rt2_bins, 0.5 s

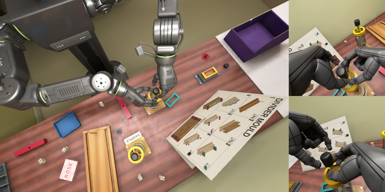R 561 235 196, 4 87 -50, 100 -4 0, 23, tips 13 21 104, 20 57 105, 5 57 105, -8 34 56, -18 33 50. L 563 249 237, -1 -25 -97, -100 5 0, 24, tips 13 -14 104, 13 -65 105, 5 -37 62, -8 -34 56, -18 -33 50. Base. Camera 687 144 696, -26 11 -96, 43 90 -2

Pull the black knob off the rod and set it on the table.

0 128 130 128 128 128 128 198 128 132 128 128 125 128 128 125 128 128 128 128 128 128 128 128 127 126 128 128 129 193 128 123 128 128 133 128 128 128 128 128 128 128 128 128 128 128 128 128
